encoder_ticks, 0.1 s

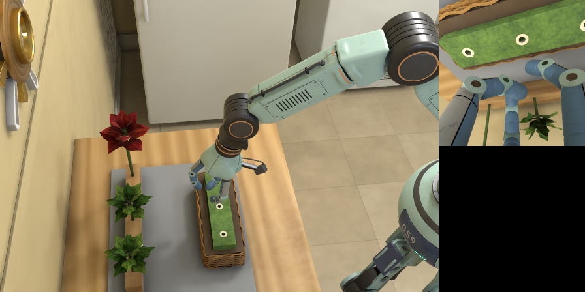R joints 25 29 92 3 38 -53, 533 -254 132, 23 -12 -97, 88 46 15, 26, tips 0 11 125, 23 13 147, -23 13 147. Torso joints 286. Base. Camera 852 464 1134, -29 -61 -74, -91 42 1
2331,2378,3092,2084,2479,1441,26,0,11,125,23,13,147,-23,13,147,286,0,0,2048

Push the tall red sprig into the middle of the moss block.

2333,2366,3133,2061,2373,1523,31,0,19,118,23,14,147,-23,13,147,286,0,0,2048
